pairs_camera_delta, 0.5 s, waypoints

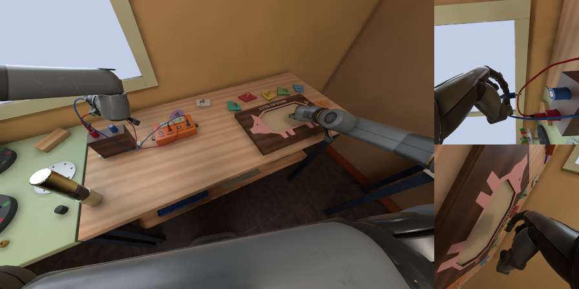R 432 -160 721, 49 -38 78, -87 -16 47, 28, tips 17 16 108, 27 77 109, 6 44 75, -13 40 66. L -467 -139 541, -86 32 40, 18 92 -34, 0, tips 18 -35 107, 25 -57 108, 6 -45 63, -14 -43 56. Base. Head -9 53. Camera 600, 0 -60 -80

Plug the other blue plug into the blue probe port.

R: position x=+0 y=+0 z=+0 grip=+1 thumb thumb_x=+0 thumb_y=+0 thumb_z=+0 index index_x=+0 index_y=+0 index_z=+0 middle middle_x=+0 middle_y=-1 middle_z=+0 ring ring_x=+0 ring_y=+0 ring_z=-1 | L: position x=-2 y=+26 z=+30 rotation rx=+1.0 ry=-0.4 rz=+0.3 thumb thumb_x=+1 thumb_y=-5 thumb_z=-2 index index_x=+0 index_y=+4 index_z=-2 middle middle_x=+0 middle_y=+0 middle_z=+0 ring ring_x=+0 ring_y=+0 ring_z=+1 | base forward=+0 left=+0 turn_left=+0.0
